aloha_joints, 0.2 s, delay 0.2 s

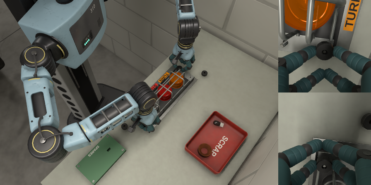R joints 79 56 -83 115 -97 90 68, 430 -204 47, 1 0 -100, -99 17 -1, 0, tips 19 -10 128, 19 4 126, -19 18 130, -19 -19 131. L joints 90 36 -96 100 90 -85 55, 466 111 48, -1 0 -100, -99 17 1, 20, tips 18 18 130, 19 -18 131, -19 -6 127, -19 6 127. Torso joints 672. Base. Camera 596 -530 927, -24 44 -87, 91 40 -5
[1.576, 0.621, -1.667, 1.749, 1.563, -1.482, 0.958, 0.18, 0.018, 0.018, 0.130, 0.019, -0.018, 0.131, -0.019, -0.006, 0.127, -0.019, 0.006, 0.127, 1.374, 0.984, -1.447, 2.015, -1.694, 1.576, 1.190, 0.00, 0.019, -0.010, 0.128, 0.019, 0.004, 0.126, -0.019, 0.018, 0.130, -0.019, -0.019, 0.131, 0.672, 0.000, 0.000, 0.000]

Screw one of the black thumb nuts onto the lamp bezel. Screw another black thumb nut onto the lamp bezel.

[1.565, 0.631, -1.656, 1.768, 1.553, -1.486, 1.127, 0.26, 0.019, 0.023, 0.131, 0.019, -0.023, 0.131, -0.019, -0.011, 0.128, -0.019, 0.010, 0.128, 1.367, 0.987, -1.442, 2.030, -1.697, 1.581, 1.441, 0.00, 0.019, -0.008, 0.127, 0.019, 0.002, 0.124, -0.019, 0.002, 0.125, -0.019, -0.002, 0.124, 0.673, 0.000, 0.000, 0.000]
